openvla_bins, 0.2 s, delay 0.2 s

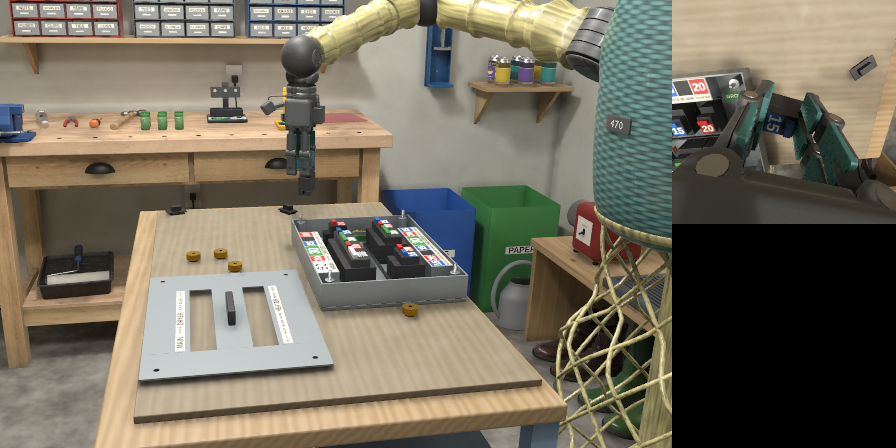R -76 -129 1570, -2 95 31, 19 -31 93, 33. Base. Camera 528, 2 -95 -31

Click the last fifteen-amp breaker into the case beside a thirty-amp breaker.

153 138 99 127 68 109 53 128 128 128
